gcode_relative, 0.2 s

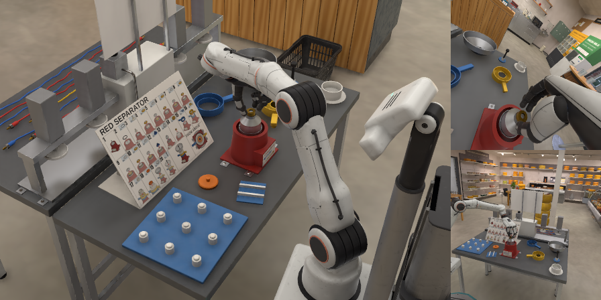R 474 -499 974, -6 -2 -100, -52 -85 5, 34, tips 21 39 176, 34 94 178, 9 94 178, -14 57 94, -30 55 85. Base. Camera -19 950 2086, 29 -71 -65, -93 -38 0

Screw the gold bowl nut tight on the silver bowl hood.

G91 G1 X-0.2 Y-1.1 Z0.1 A0.6 B0.0 C18.3 S34.0
